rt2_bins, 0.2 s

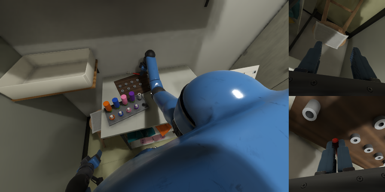R 673 -471 870, 34 14 -93, -64 76 -12, 10. L 333 152 758, 54 -17 -82, 5 98 -17, 58. Base. Head -38 52. Camera 89 -46 1460, 48 -38 -79, -62 -78 0

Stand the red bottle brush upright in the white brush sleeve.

0 105 147 135 144 112 132 255 136 119 146 113 137 110 152 128 128 128 128 128
